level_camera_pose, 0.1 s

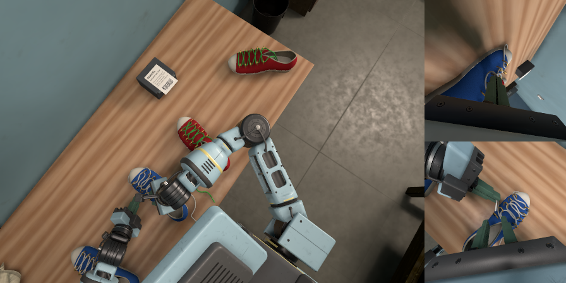R -193 1036 -5, -46 89 -6, -31 -10 95, 26. L -266 1087 -14, 17 61 77, -35 -69 63, 1. Base. Camera 1175, 1 98 19, 100 -1 0
R452759249454589494469490595026 L433772246517561577465431563001 B500500500

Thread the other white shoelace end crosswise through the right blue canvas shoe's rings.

L433772246517561577465431563000
